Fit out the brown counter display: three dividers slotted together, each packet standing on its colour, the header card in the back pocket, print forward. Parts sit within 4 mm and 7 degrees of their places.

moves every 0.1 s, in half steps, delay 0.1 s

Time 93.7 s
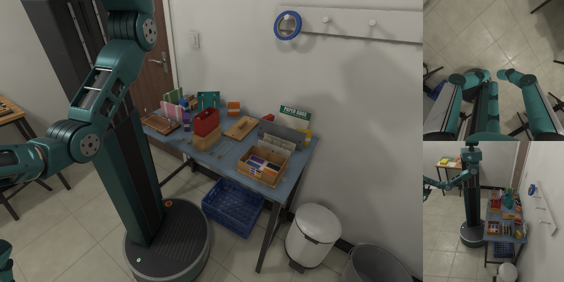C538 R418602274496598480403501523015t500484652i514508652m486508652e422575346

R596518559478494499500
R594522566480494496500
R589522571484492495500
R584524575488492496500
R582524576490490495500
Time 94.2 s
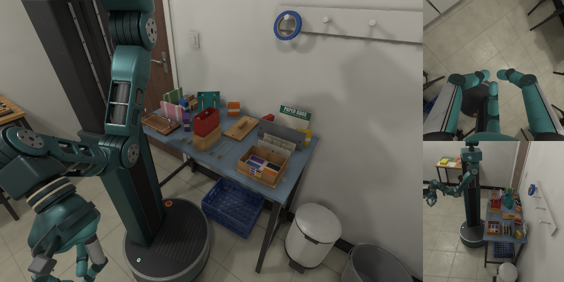C538 R442606288498593463402505518015t500484652i514508652m486508652e435596363

R581526576494488494500
R577526580498486494500
R576528582501486496500
R576528582503486495500
R574526583504484494500
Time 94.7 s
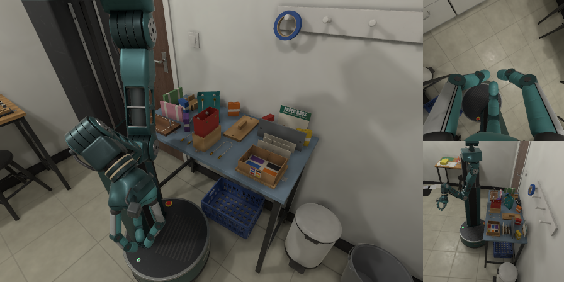C538 R462613308506591458401510507015t500484652i514508652m486508652e444607382

R572526583504480494500
R572526583503480495500
R572526583503478497500
R571524586503476497500
R569524586505474496500
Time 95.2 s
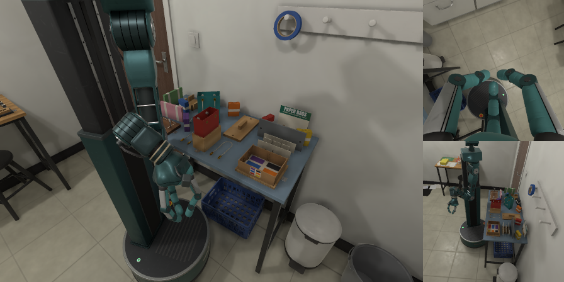C538 R482619330516591462401513491015t500484652i514508652m486508652e448612400

R569524586505474496500
R569524586503472497500
R570524588503468497500
R570522588503466497500
R569522586503466497500
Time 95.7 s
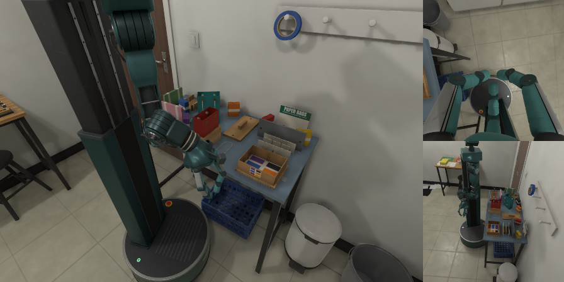C538 R500625353526592470407516468015t500484652i514508652m486508652e446613413

R569522585503464497500
R569522586501462497500
R569520586501460497500
R572518588499458498500
R572518588500456500500
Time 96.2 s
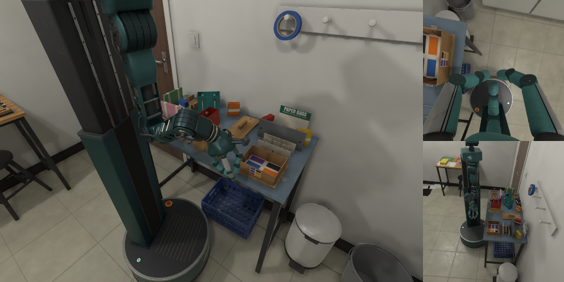C538 R518631375535592480421517441015t500484652i514508652m486508652e442613416

R572518588497454499500
R572518588496454499500
R574516587494452500500
R574516587494452500500
R574516587492452501500
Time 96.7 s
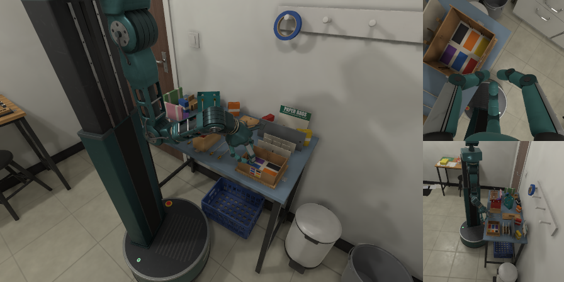C538 R536636398540591492450514414015t500484652i514508652m486508652e449613412

R574514589489450504500
R574512589485450507500
R574510589482452508500
R574512589478454510500
R574510589474456511500
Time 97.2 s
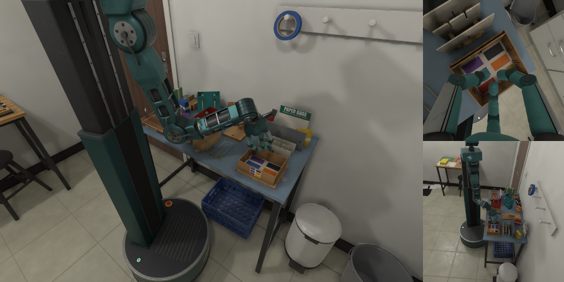C538 R554639421537593498490501400015t500484652i514508652m486508652e470610411

R575510586472458511500
R575508586470460512500
R566508577473468513500
R556506566474474511500
R536510543482482508500
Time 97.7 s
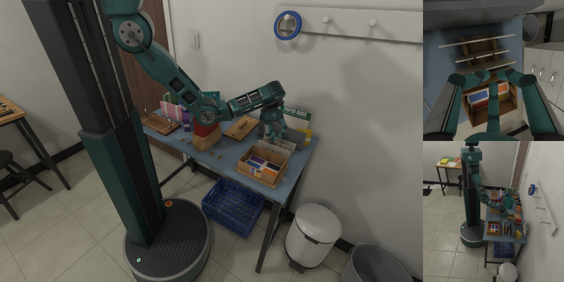C538 R573642443530594486527478406015t500484652i514508652m486508652e496596423

R519512525491490503500
R507510508496496501500
R503504501
hold
hold
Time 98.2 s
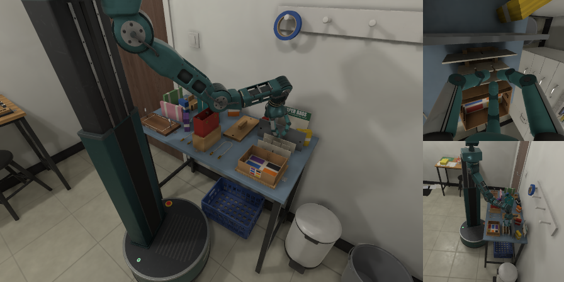C538 R578644449528594479536470412015t500484652i514508652m486508652e505588429

hold
R496514499
R492530501501500502500
R492542501
R496544501
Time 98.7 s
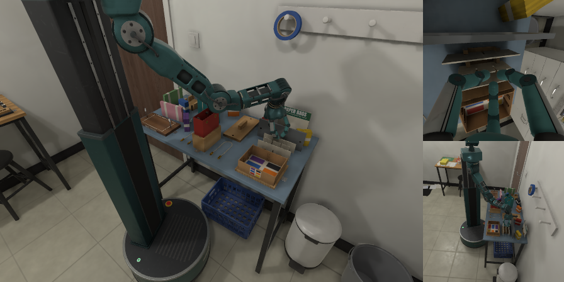C538 R577647449527594480536470411015t500484652i514508652m486508652e504588429

R498542501
R500534500
R500518500
R500506500
hold
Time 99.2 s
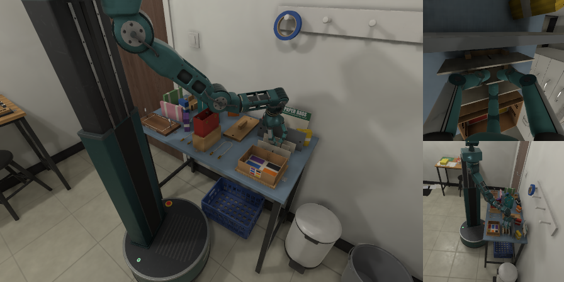C538 R577656449527594480536471411015t500484652i514508652m486508652e504588429

Rt500503500i498499500m502499500
Rt500505500i496498500m504498500
Rt500505500
Rt500505500i496497500m504497500
Rt500505500i496497500m504497500
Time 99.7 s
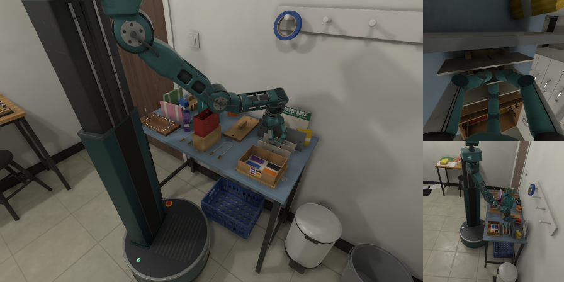C538 R577656449527594480536471411008t500488652i511506653m489506653e504588429

Rt500501500i495497500m500500499
Ri495497499m500500499
Rt500505497i494497496m508496496
Rt500514493i484491489m519489489
Rt500521487i476486480m528484480
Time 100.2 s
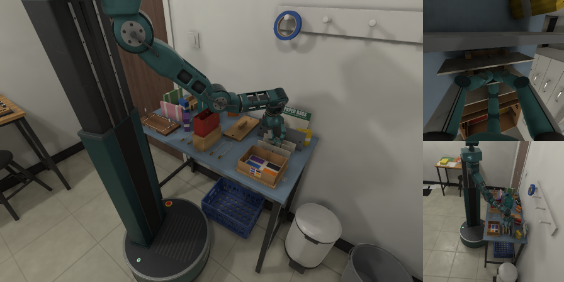C538 R577656449527594480536471411003t500491652i507504653m489506653e504588429

Rt500522486i473485478m530483477
Ri474485478
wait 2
R500480500
R500458500
R499438498506508498500
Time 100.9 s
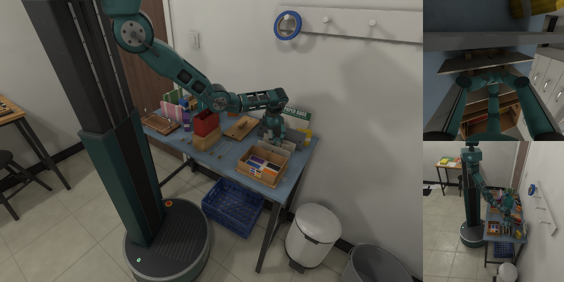C538 R577655449527594480536471411000t500493651i506503651m491505652e504588429

R499426496512518498500
R495414491521532495500
R491406486528546495500
R483410474530554494500
R478418467528558495500
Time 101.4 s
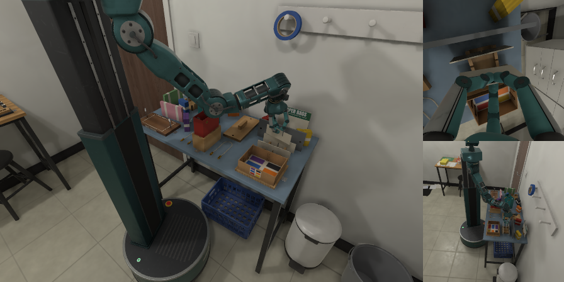C538 R576636448527596487516482403000t500493651i506503651m491505652e500593425

R470434455524560496500
R465446446519564500500
R458464438513564502500
R455480435510564505500
R454502433503564509500
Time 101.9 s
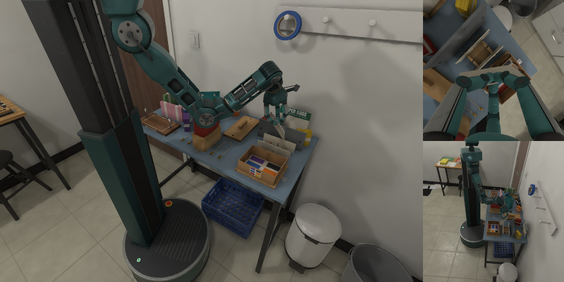C538 R568619436524597492463502407000t500493651i506503651m491505652e492599418

R457520434499562515500
R463542441492562522500
R471558451487558525500
R481572468482554529500
R489578480480546530500
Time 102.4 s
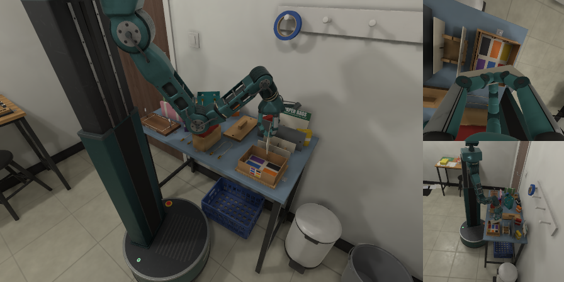C538 R557626420503598482421492440000t500493651i506503651m491505652e486603416

R497566491482532523500
R499548496488518515500
R500524500494508506500
hold
hold
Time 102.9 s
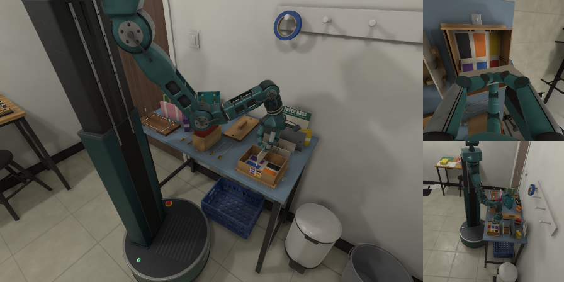C538 R555640417480594472411470464000t500493651i506503651m491505652e489601419

hold
R501502497511500496500
R503504495521500493500
R500508494517500494500
R499510496
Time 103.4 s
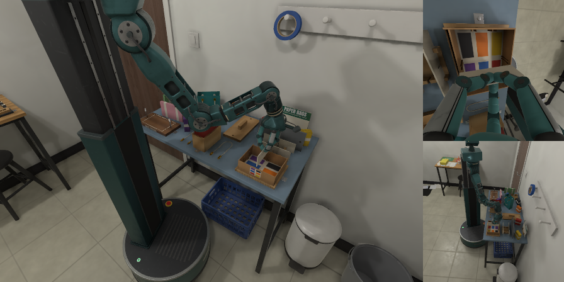C538 R555641417482596479411475463000t500493651i506503651m491505652e488602417

R497510497
R497508497
R497508497
R499508498499500503500
R502508499497500503500
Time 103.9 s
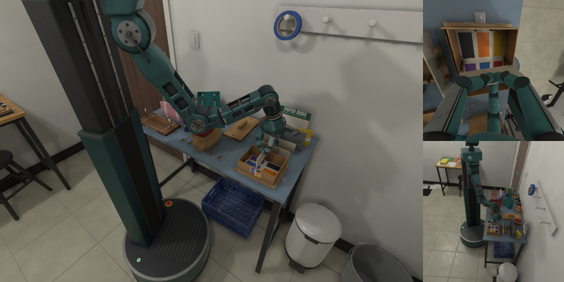C538 R555643416483597482410477462000t500493651i506503651m491505652e486603416

R503510503493500504500
R504516507491500505500
R504522507492500507500
R502530506
R501536502
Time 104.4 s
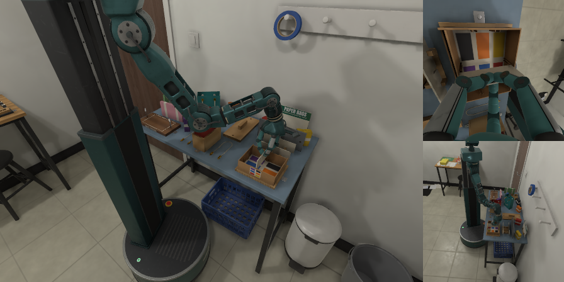C538 R555647417479595477412471463000t500493651i506503651m491505652e488602418

R500538500
R499538498
R500532500
R500524500
R500512500
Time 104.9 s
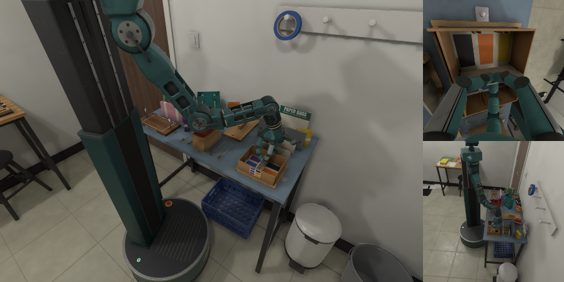C538 R556656417478595476412470464000t500493651i506503651m491505652e487602418

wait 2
Rm528484478
Rt500514491i482489486m521488485
Rt500501498i496498496m507496495
Rt500492501i507504501m496502500
Rt500490501i509505501m495503500
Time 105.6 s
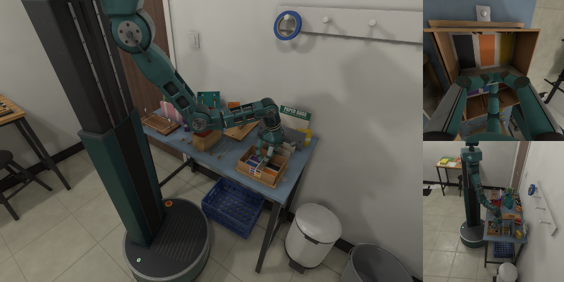C538 R556657417478595476412470463000t500493651i506503651m491505652e487603418

Rt500490502i509505502m495503501
Rt500496501i505503501
Ri501501500m499500500
Rt500501500
Rt500501500
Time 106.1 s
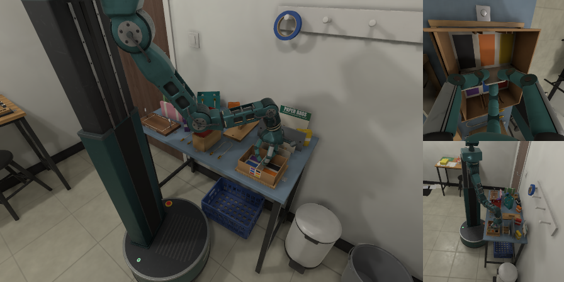C538 R556657417478595476412470463018t500482653i515509652m485509653e487603418

hold
hold
hold
R500484500
R501466502499500498500
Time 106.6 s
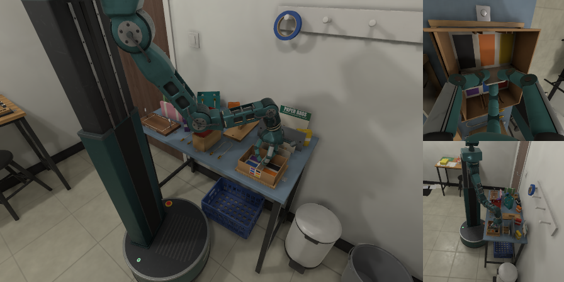C538 R556657417478595476412470463017t500483653i515508652m486508652e487603418

R504450507504494488500
R507444515512486479500
R518446530516476472500
R531454549517466469500
R544472569514456472500
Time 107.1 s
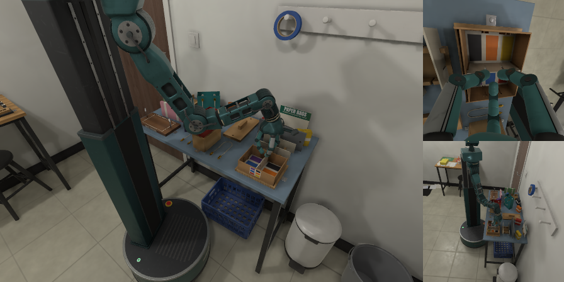C538 R558646420493598481413485454017t500483653i515508652m486508652e483605417

R550492578508450478500
R548512575502454487500
R540526563497460492500
R523532539496474495500
R510530518497486497500
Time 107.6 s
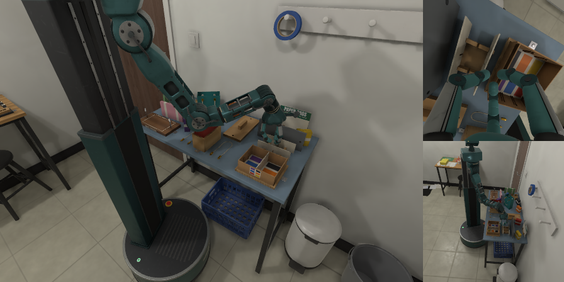C538 R570645438515598488436501424017t500483653i515508652m486508652e486603421

R501518504
R500506500500498500500
hold
hold
R501516496
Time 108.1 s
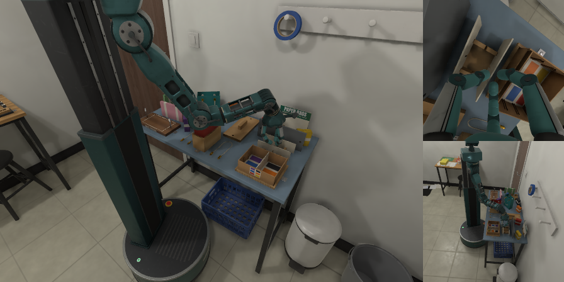C538 R571649441517598488441500419017t500483653i515508652m486508652e487602421

R500530494502500499500
R498538494
R499532498
R500520500
R500508500
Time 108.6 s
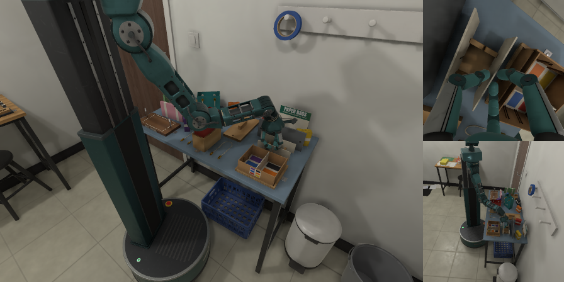C538 R571656440517598489441501419017t500483653i515508652m486508652e486603421

hold
Rt500503500i498499500m502499500
Rt500505500i496498500m504498500
Rt500505500
Rt500506500i496498500m504498500
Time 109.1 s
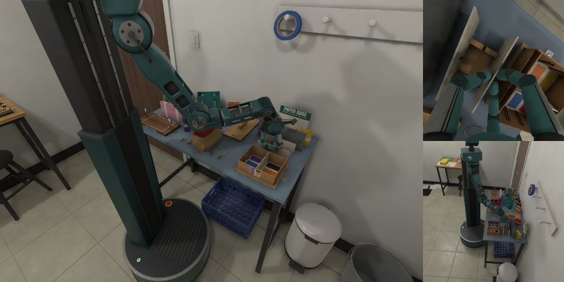C538 R571656440517598489441501419011t500487653i512507652m488507652e486603421

Rt500501500i496498500m504498500
Ri496498500m504498500
Ri495497500m500500499
Ri495497499
Rt500506497i495497497m506497497
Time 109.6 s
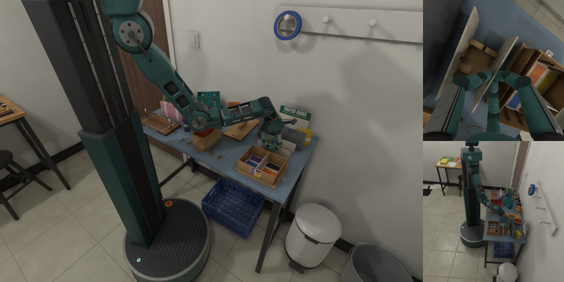C538 R571656440517598489441501419005t500487653i508505653m491505652e486603421

Rt500515492i485491489m517490490
Rt500522487i476486480m525485482
Rt500524485i473485477m526485479
Ri474485478m525486480
Ri477487481m522487482
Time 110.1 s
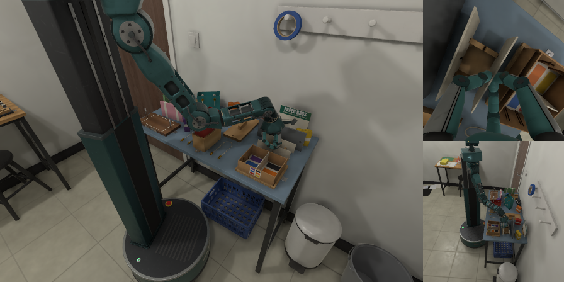C538 R571656440517598489441501419000t500489652i504502650m496502650e486603421

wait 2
R500484500
R499464498499500498500
R497448499504500494500
R494440494509498489500i478486481m521486483
R482434477517496475500i478485481m521486483
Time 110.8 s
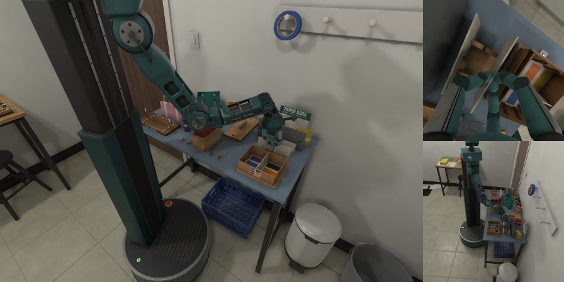C538 R571650440519598490441503419000t500489652i504502650m496502650e485603420

R466434456524496465500t500524485i478485481m523487481
R450442439519498468500i478485481
R442450427510498480500i478485481
R439470419494500502500i478485481
R442492420484504520500i477486480
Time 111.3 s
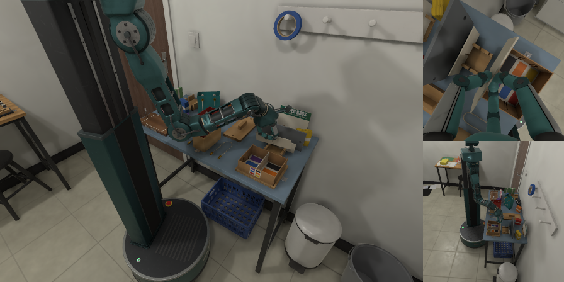C538 R563634429541591504447527420000t500489652i504502650m496502650e468610413

R454514431479506532500
R464528444480504534500
R478534467484502528500
R490530484491502518500
R497518497496502508500
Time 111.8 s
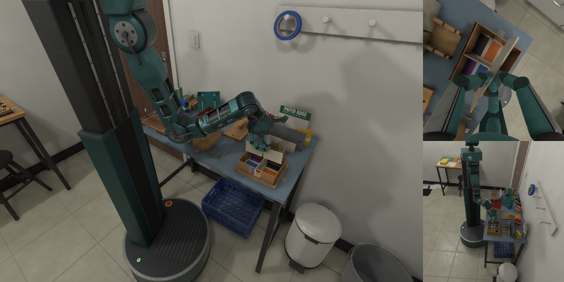C538 R551638413520597490441504419000t500489652i504502650m497502650e469610411

R500508500
hold
R500502500
hold
R497504497498496494500
